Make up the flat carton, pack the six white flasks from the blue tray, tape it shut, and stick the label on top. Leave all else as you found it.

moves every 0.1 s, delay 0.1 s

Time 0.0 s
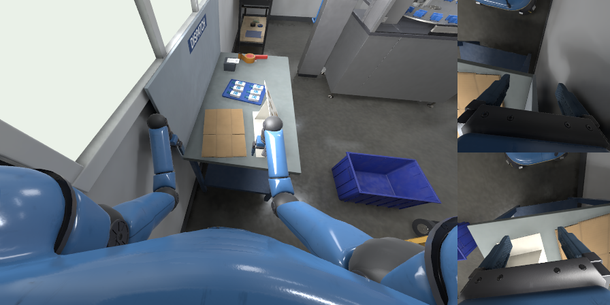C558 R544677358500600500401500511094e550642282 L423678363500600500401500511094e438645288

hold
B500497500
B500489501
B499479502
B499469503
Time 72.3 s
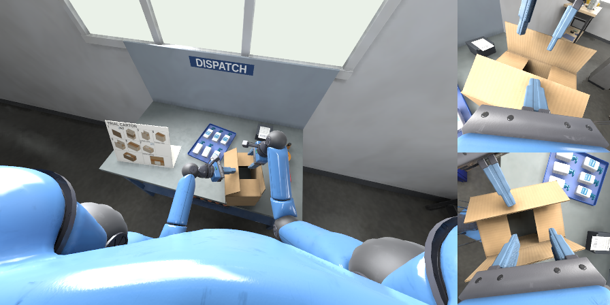C558 R527668346467593518502482598054e552650264 L506681337585548524527500404000e445653244

R544481503504508525460
R542501494499508527460
R533519486495508529465
R515533481493508529500
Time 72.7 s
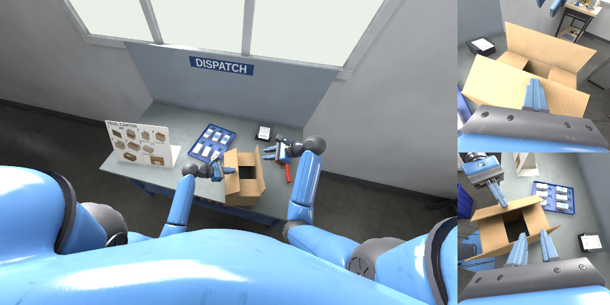C558 R544660346437572530521479595021e559651260 L506681336585548524527500404000e445653244

R497538481492507526500
R485525488494504515500
R480508495
R478501499
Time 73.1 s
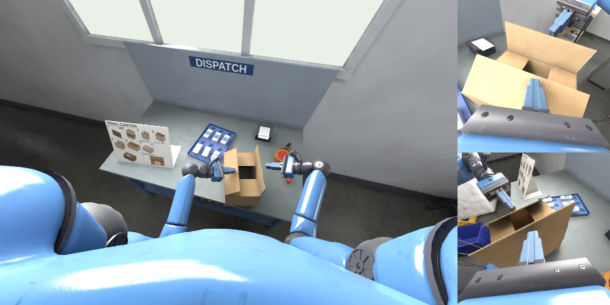C558 R545673339418548530535500594000e558653250 L506681337584548524527500404000e445653244

R479502499
R479504499
R479506499
R478510498
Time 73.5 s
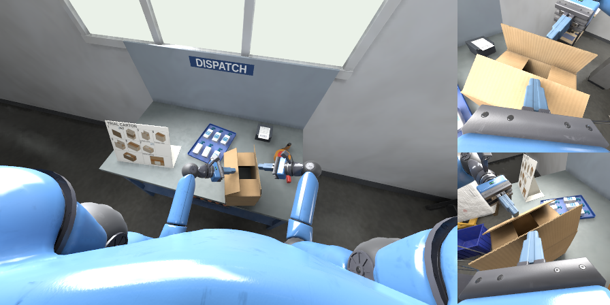C558 R535674338418549531535500594000e556653246 L506681336584548524527500404000e445653244

R478514497
R480518497
R482522497499500500500 L501504501
R485525498 L504512501
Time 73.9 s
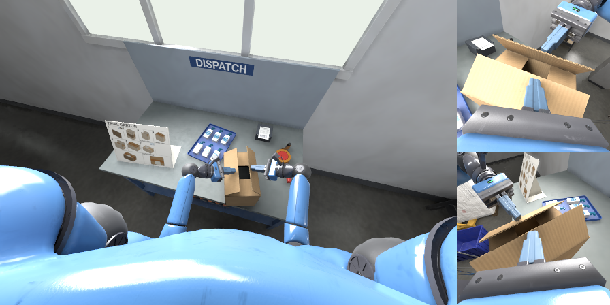C558 R527678338418548531535499594000e554653243 L506682336584548523527500404000e445653244

R489527498 L508520502
R494524499 L507523502
R498518499 L502517501
R506497500 L494498500
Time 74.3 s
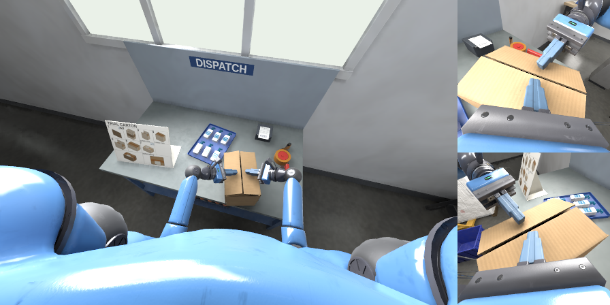C558 R522688338418548531536500593000e554653242 L508688337584548524527500404000e445653245

R514477501 L485479500
R519469502 L481470499
R523468502 L479469498
R529471502 L473471498
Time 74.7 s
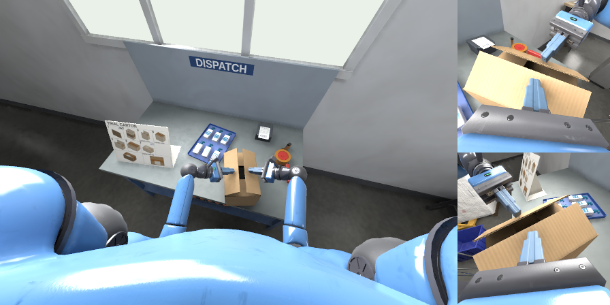C558 R527681337418548531535500594000e554653242 L503681336584548524527500404000e445653243

R534476503 L469474499500500500540
R537483505 L479472499500500500540
R537491506 L493470500500501500540
R537504507 L499480501500501500540
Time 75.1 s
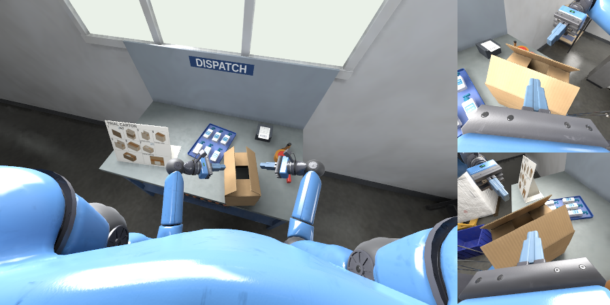C558 R541670339418548531535500594000e557653248 L492668335584548524527500404002e447653243

R534514507 L500494500500500500540
R520511504 L500500500500500500531
R506503501 L500500500
hold
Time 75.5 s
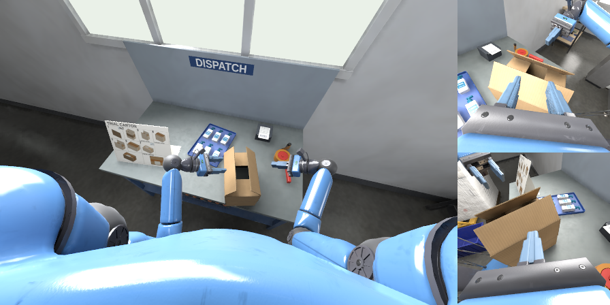C558 R554673341418548531535500594000e562652254 L492664335584549523527500404060e446653244

hold
hold
hold
B500498500
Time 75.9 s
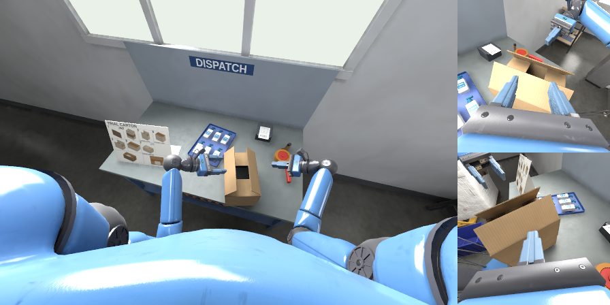C558 R554673341418548531535500594000e562652254 L492663336584549523527500404062e447653244

B500493500
B500488499
B500484498
B500480498
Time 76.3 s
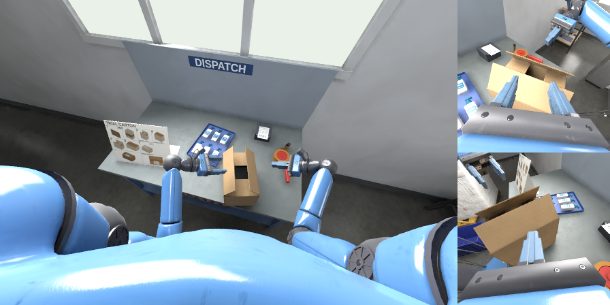C558 R554673341418549531535500594000e563652254 L493664335584548523527500404062e448653244

B500476498
B499471497
B499467497
B500464496
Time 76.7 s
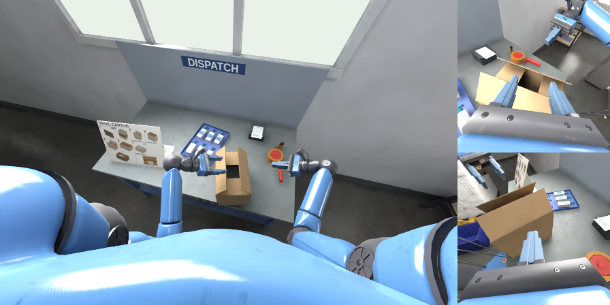C558 R554673341418549531535500594000e562652254 L492664335584548523527500404062e447653244

B500460496
B499456496
B499454495
B500451495
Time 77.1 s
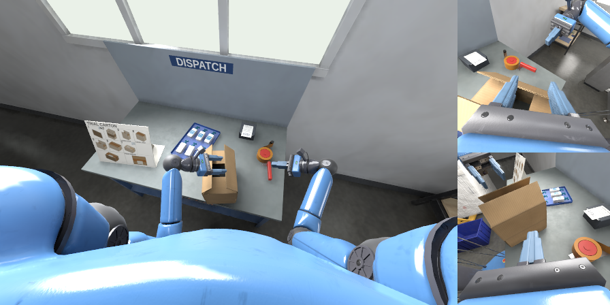C558 R554673341418549531535500594000e563652254 L492664335584548523527500404062e447653244

B500448495
B499446494
B499445494
B499443494
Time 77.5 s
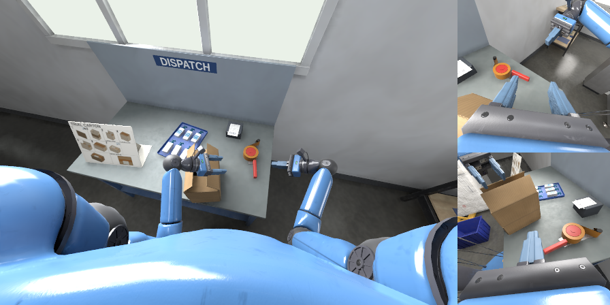C558 R554673341418549531535500594000e562652254 L492664335584549523527500404062e447653244

B499441494
B499441494
B499441494
B499441494
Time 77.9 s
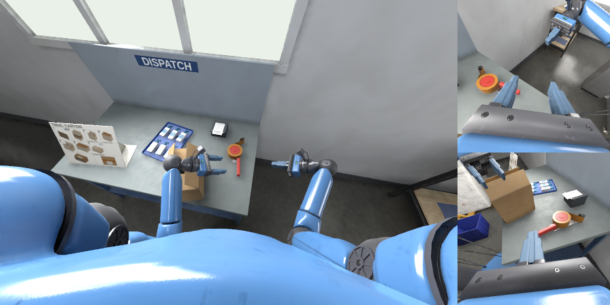C558 R554673341418548531535500594000e565652254 L492663335584549523527500404062e450653244

B499440494
B500441494
B500443494
B499444494
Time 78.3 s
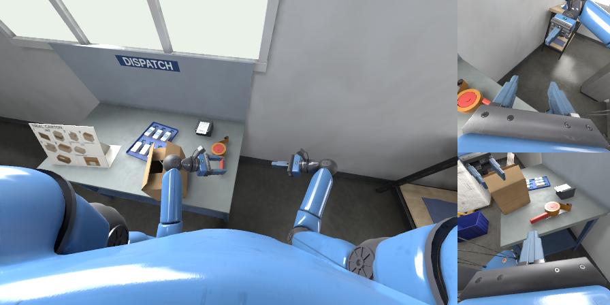C558 R554673341418548531535500594000e562652254 L492663336584549523527500404062e446653244

B499445495
B499447495
B499450495
B499453495
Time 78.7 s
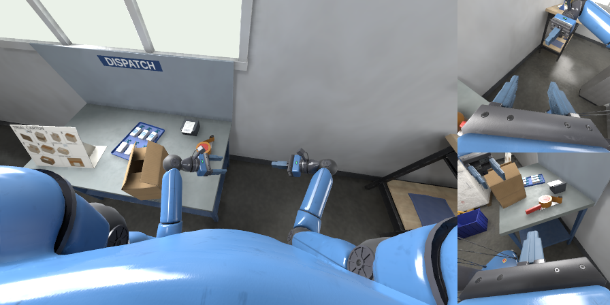C558 R554673341418548531535500594000e562652254 L492664335584549523527500404062e446653244

B500455495
B500459496
B500462496
B499466496
